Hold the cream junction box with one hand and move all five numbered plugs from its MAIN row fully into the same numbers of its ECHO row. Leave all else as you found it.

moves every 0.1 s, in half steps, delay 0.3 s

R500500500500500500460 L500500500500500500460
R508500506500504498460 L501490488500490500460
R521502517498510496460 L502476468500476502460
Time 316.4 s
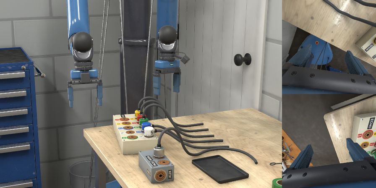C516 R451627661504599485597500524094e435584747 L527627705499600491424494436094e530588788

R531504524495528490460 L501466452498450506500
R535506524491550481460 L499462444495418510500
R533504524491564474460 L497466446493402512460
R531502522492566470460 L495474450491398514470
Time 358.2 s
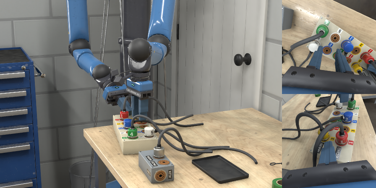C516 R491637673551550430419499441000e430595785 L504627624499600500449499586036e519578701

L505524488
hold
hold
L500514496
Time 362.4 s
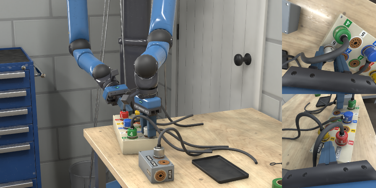C516 R491637673551550430419499441000e430595785 L508638618502600502450499586030e521575697

L500496496493500514500
R495552510 L502496496489500517500
L502494494507500486500
R497552510 L500494494511500483500
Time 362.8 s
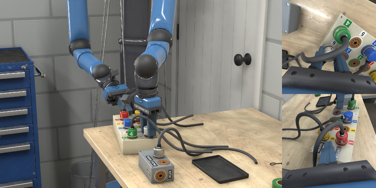C516 R491637673551550430419499441000e430595785 L508638618502600502450500586030e521575697

R496552508 L500496496493500514500
L502496496489500517500
L500494494507500486500
R497552512 L500494494513500477500
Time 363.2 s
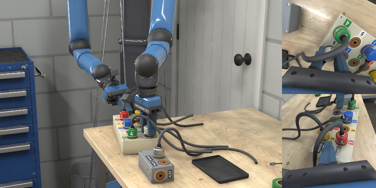C516 R491637672551550430419499441000e430595785 L508638618502600502450499586030e521575697

L500498496502500496500
L500504496493500510500
L502506496496500508500
R497552510
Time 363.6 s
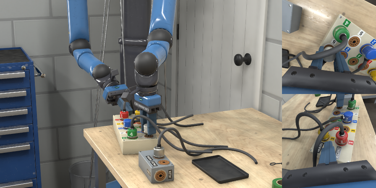C516 R491637673551550430419499441000e430595785 L508636618505600503449500586030e519573695

L500504496
hold
L498502496
L500496496
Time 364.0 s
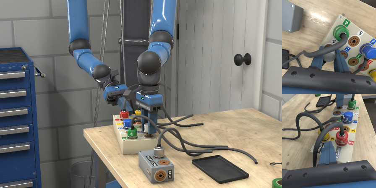C516 R491637673551550430419499441000e430595785 L509636618500600499449500586030e520575697

L500488506502504500500
L495486528502512500500
L480490543500524500500
L460496544500534500500
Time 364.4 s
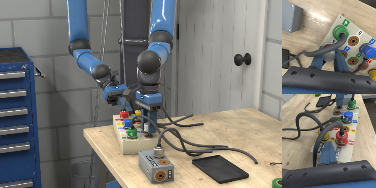C516 R491637673551550430419499441000e430595785 L508634619500600500450500586030e520575698

L444502527502534500500
L440506503502530500500
L449510489502522500500
L467516488502512500500
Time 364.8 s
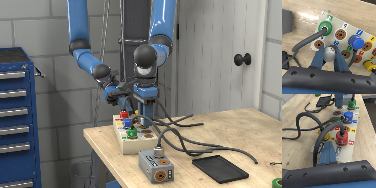C516 R491637673551550430419499441000e430595785 L502632628500600499468501595030e518581706

L484516491
L496508494500502500500
L500504494
hold
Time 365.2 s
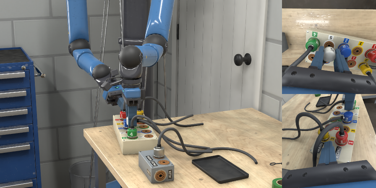C516 R491637673551550430419499441000e430595785 L493634628500600500481500598030e515579704

hold
L500508494
L500512494500498500500
L502516494
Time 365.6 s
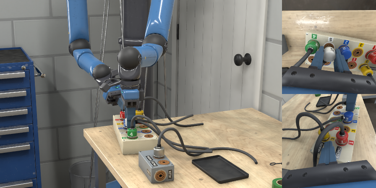C516 R491637673551550430419499441000e430595785 L492634628500600500482500598030e514579704

L502518496
L500520496
L500520494
L500518494
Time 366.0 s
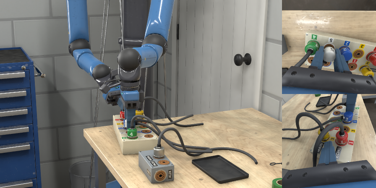C516 R491637673551550430419499441000e430595785 L493636628500600499481501598030e515579704

hold
hold
L500524494
L500534496
